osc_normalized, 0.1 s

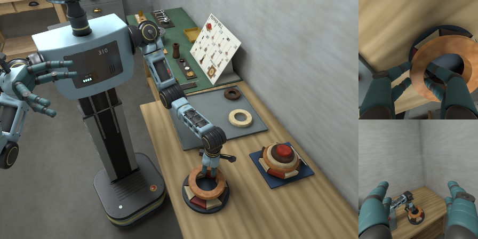R 398 -154 607, 65 76 -7, 75 -65 -11, 112, tips 19 -66 131, 19 66 131, -19 66 131, -19 -66 131. L 537 244 87, -7 7 -100, 64 -76 -10, 25, tips 19 21 130, 19 -20 131, -19 -21 130, -19 19 130. Base. Camera 957 -162 984, -59 36 -72, 54 84 -2

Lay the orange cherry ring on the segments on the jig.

[-0.003, 0.001, 0.001, 0.000, 0.000, 0.000, -1.00, 0.000, 0.000, 0.000, 0.000, 0.000, 0.000, 0.000, 0.000, 0.000, 0.000, 0.000, 0.000, 0.000, 0.000, 0.000, 0.000, 0.000, 0.000, 0.83, 0.000, 0.000, 0.000, 0.000, 0.000, 0.000, -0.003, -0.006, 0.003, 0.000, 0.000, 0.000, 0.000, 0.000, 0.000]
